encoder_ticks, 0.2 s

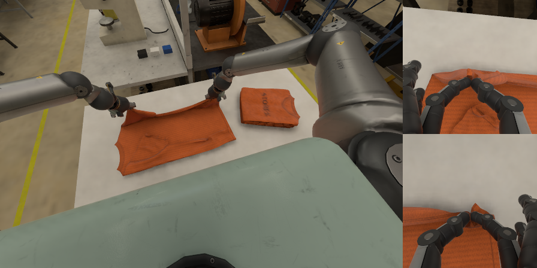R joints 90 40 -121 92 -42 -21 -131, 642 -247 99, 43 0 -90, 0 -100 0, 0, tips 0 -9 145, 23 77 145, 0 8 147, -23 78 145. L joints 94 44 -113 104 -52 -28 -125, 634 222 178, 51 0 -86, 1 -100 0, 0, tips 0 11 145, 23 -78 145, 0 -5 148, -23 -78 145. Torso joints 854. Base. Camera 117 -18 740, 42 -13 -90, -29 -96 0
3073,2499,666,3094,1571,1813,555,0,0,-9,145,23,77,145,0,8,147,-23,78,145,3116,2544,759,3227,1457,1730,623,0,0,11,145,23,-78,145,0,-5,148,-23,-78,145,854,0,0,2048

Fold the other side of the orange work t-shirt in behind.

3068,2479,671,3049,1573,1837,542,0,0,5,138,23,78,145,0,-15,136,-23,78,145,3112,2528,762,3184,1468,1749,602,0,0,-4,139,23,-77,146,0,17,136,-23,-79,145,854,-14,0,2049
